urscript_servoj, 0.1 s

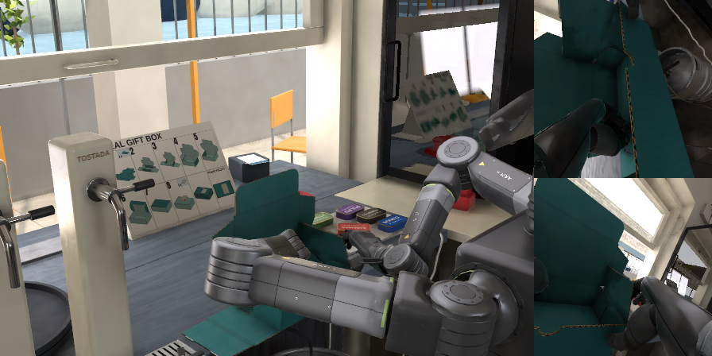R joints 102 19 -123 123 21 -110 143, 487 -99 86, 68 -7 -73, 64 -43 64, 67, tips 15 5 124, 20 88 125, 4 87 126, -13 88 122, -27 89 109. L joints 98 31 -112 97 51 -44 22, 570 89 20, 41 30 -86, -55 83 3, 0, tips 12 -40 124, 21 -52 124, 5 -52 124, -10 -43 56, -22 -41 51. Torso joints 380. Base. Camera -379 930 729, 70 -64 -31, -68 -73 -2
servoj([1.7776, 0.3229, -2.1502, 2.1469, 0.3656, -1.9171, 2.5015]) # right
rq_move(76) # right
set_thumb([0.015, 0.005, 0.124]) # right
set_index([0.020, 0.088, 0.125]) # right
set_middle([0.004, 0.087, 0.126]) # right
set_ring([-0.013, 0.088, 0.122]) # right
set_little([-0.027, 0.089, 0.109]) # right
servoj([1.7098, 0.5329, -1.9582, 1.6899, 0.8839, -0.7663, 0.3875]) # left
rq_move(255) # left
set_thumb([0.012, -0.040, 0.124]) # left
set_index([0.021, -0.052, 0.124]) # left
set_middle([0.005, -0.052, 0.124]) # left
set_ring([-0.010, -0.043, 0.056]) # left
set_little([-0.022, -0.041, 0.051]) # left
set_torso([0.380])
set_base([0.000, 0.000, 0.0000])

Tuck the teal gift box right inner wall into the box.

servoj([1.8363, 0.4135, -2.2143, 2.2074, 0.2418, -1.7104, 2.4598]) # right
rq_move(81) # right
set_thumb([0.016, 0.007, 0.124]) # right
set_index([0.021, 0.087, 0.125]) # right
set_little([-0.027, 0.090, 0.109]) # right
servoj([1.7015, 0.5311, -1.9653, 1.6817, 0.8936, -0.7579, 0.3808]) # left
set_thumb([0.019, -0.069, 0.111]) # left
set_index([0.020, -0.041, 0.120]) # left
set_middle([0.005, -0.040, 0.119]) # left
set_torso([0.378])
set_base([0.000, 0.000, -0.0001])
